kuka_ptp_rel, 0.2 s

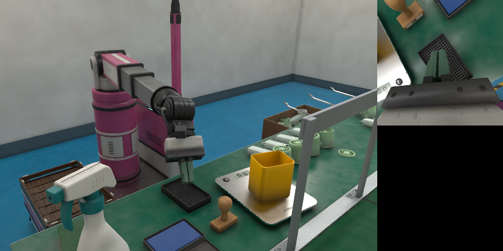R joints -76 92 136 201 -11 -52 -163, 210 958 809, 31 58 -75, 89 -46 0, 2. Camera 630 1483 1230, -58 -72 -38, -78 63 0

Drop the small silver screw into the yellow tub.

PTP_REL {A1 -1.09, A2 2.09, A3 5.0, A4 4.3, A5 -0.05, A6 -1.75, A7 -0.25}
GRIP(0.0)
